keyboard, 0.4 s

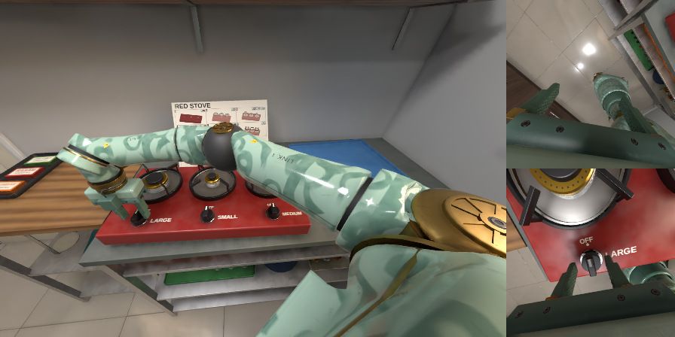R -338 412 287, 0 100 0, 100 0 6, 51. L -456 234 -96, 0 100 0, 76 0 65, 110. Base. Head -41 40. Camera 517, 0 64 77, 100 0 0

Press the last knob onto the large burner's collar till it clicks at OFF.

R> r2 z9
